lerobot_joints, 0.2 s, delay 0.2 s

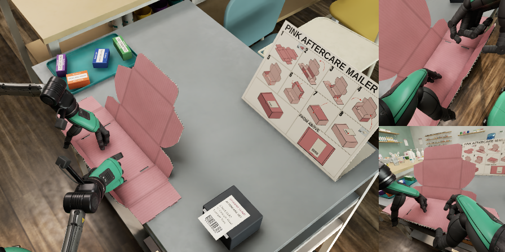R joints 44 56 -50 116 53 -38 65, 516 -77 896, 4 68 -74, 100 3 8, 30, tips 15 15 107, 16 78 107, 6 44 74, -10 40 66, -22 39 60. L joints 66 28 -60 91 56 -85 30, 521 51 857, -33 6 -94, -86 39 32, 96, tips 17 4 124, 21 -105 125, 3 -113 123, -12 -107 122, -28 -104 102. Torso joints 229. Base. Camera 324 -758 1895, 38 50 -78, 80 -60 0
{"right_j1.pos": 44.2, "right_j2.pos": 56.4, "right_j3.pos": -50.1, "right_j4.pos": 116.0, "right_j5.pos": 52.8, "right_j6.pos": -37.5, "right_j7.pos": 64.6, "right_grip.pos": 32, "right_thumb_x.pos": 15.4, "right_thumb_y.pos": 15.3, "right_thumb_z.pos": 107.1, "right_index_x.pos": 15.9, "right_index_y.pos": 77.8, "right_index_z.pos": 107.4, "right_middle_x.pos": 6.2, "right_middle_y.pos": 43.7, "right_middle_z.pos": 74.1, "right_ring_x.pos": -9.9, "right_ring_y.pos": 39.9, "right_ring_z.pos": 65.9, "right_little_x.pos": -21.5, "right_little_y.pos": 39.1, "right_little_z.pos": 59.8, "left_j1.pos": 65.8, "left_j2.pos": 27.8, "left_j3.pos": -59.8, "left_j4.pos": 91.3, "left_j5.pos": 56.2, "left_j6.pos": -85.0, "left_j7.pos": 29.9, "left_grip.pos": 100, "left_thumb_x.pos": 17.4, "left_thumb_y.pos": 4.1, "left_thumb_z.pos": 124.1, "left_index_x.pos": 20.9, "left_index_y.pos": -104.5, "left_index_z.pos": 124.6, "left_middle_x.pos": 3.4, "left_middle_y.pos": -112.9, "left_middle_z.pos": 123.2, "left_ring_x.pos": -12.3, "left_ring_y.pos": -107.3, "left_ring_z.pos": 121.9, "left_little_x.pos": -28.1, "left_little_y.pos": -104.4, "left_little_z.pos": 102.2, "t1.pos": 228.6, "forward.pos": 0.0, "left.pos": 0.0, "turn_left.pos": 0.0}

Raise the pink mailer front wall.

{"right_j1.pos": 42.3, "right_j2.pos": 56.3, "right_j3.pos": -51.3, "right_j4.pos": 113.0, "right_j5.pos": 53.3, "right_j6.pos": -33.7, "right_j7.pos": 61.8, "right_grip.pos": 32, "right_thumb_x.pos": 15.4, "right_thumb_y.pos": 14.9, "right_thumb_z.pos": 106.8, "right_index_x.pos": 15.8, "right_index_y.pos": 77.9, "right_index_z.pos": 107.4, "right_middle_x.pos": 6.2, "right_middle_y.pos": 43.7, "right_middle_z.pos": 74.2, "right_ring_x.pos": -9.7, "right_ring_y.pos": 40.5, "right_ring_z.pos": 65.8, "right_little_x.pos": -21.4, "right_little_y.pos": 39.2, "right_little_z.pos": 59.8, "left_j1.pos": 65.8, "left_j2.pos": 26.7, "left_j3.pos": -60.3, "left_j4.pos": 88.1, "left_j5.pos": 57.4, "left_j6.pos": -85.4, "left_j7.pos": 28.5, "left_grip.pos": 100, "left_thumb_x.pos": 17.3, "left_thumb_y.pos": 5.9, "left_thumb_z.pos": 124.0, "left_index_x.pos": 20.9, "left_index_y.pos": -105.9, "left_index_z.pos": 123.5, "left_middle_x.pos": 4.4, "left_middle_y.pos": -112.9, "left_middle_z.pos": 123.2, "left_ring_x.pos": -12.4, "left_ring_y.pos": -107.3, "left_ring_z.pos": 121.9, "left_little_x.pos": -28.1, "left_little_y.pos": -104.4, "left_little_z.pos": 102.2, "t1.pos": 227.9, "forward.pos": 0.1, "left.pos": 0.0, "turn_left.pos": 0.0}
